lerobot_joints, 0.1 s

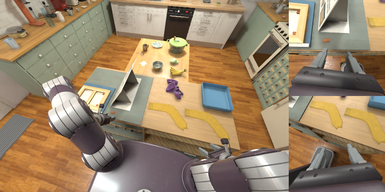R joints 70 20 45 128 101 35 -25, 237 -304 214, 50 27 -82, 49 -87 1, 66. L joints 54 32 55 102 127 41 -14, 326 356 141, 57 -9 -82, -17 -99 -1, 60. Torso joints 884. Base. Camera 12 14 931, 57 14 -81, 23 -97 0
{"right_j1.pos": 69.5, "right_j2.pos": 20.2, "right_j3.pos": 45.4, "right_j4.pos": 127.6, "right_j5.pos": 101.2, "right_j6.pos": 35.0, "right_j7.pos": -24.6, "right_grip.pos": 70, "left_j1.pos": 53.9, "left_j2.pos": 31.9, "left_j3.pos": 55.4, "left_j4.pos": 102.2, "left_j5.pos": 127.3, "left_j6.pos": 40.5, "left_j7.pos": -13.7, "left_grip.pos": 63, "t1.pos": 883.9, "forward.pos": 0.0, "left.pos": 0.0, "turn_left.pos": 0.0}

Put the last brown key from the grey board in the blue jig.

{"right_j1.pos": 69.5, "right_j2.pos": 20.2, "right_j3.pos": 45.4, "right_j4.pos": 127.6, "right_j5.pos": 101.2, "right_j6.pos": 35.0, "right_j7.pos": -24.6, "right_grip.pos": 70, "left_j1.pos": 53.1, "left_j2.pos": 32.7, "left_j3.pos": 55.4, "left_j4.pos": 101.1, "left_j5.pos": 128.7, "left_j6.pos": 40.5, "left_j7.pos": -13.1, "left_grip.pos": 63, "t1.pos": 883.8, "forward.pos": 0.0, "left.pos": 0.2, "turn_left.pos": 0.0}
